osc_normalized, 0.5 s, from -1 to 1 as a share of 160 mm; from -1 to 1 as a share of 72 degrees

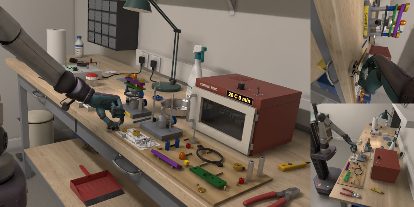R 477 -11 29, 19 -75 -63, 97 23 2, 0, tips 18 38 106, 19 52 108, 6 45 62, -10 43 55, -22 41 51. Base. Camera -73 -907 456, 58 75 -31, 80 -59 7

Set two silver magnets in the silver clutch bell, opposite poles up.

[-0.016, 0.012, -0.030, -0.141, -0.038, 0.003, 1.00, 0.000, 0.000, 0.000, 0.000, 0.000, 0.000, 0.000, 0.000, 0.000, 0.000, 0.000, 0.000, 0.000, 0.000, 0.000, 0.000, 0.000, 0.000]
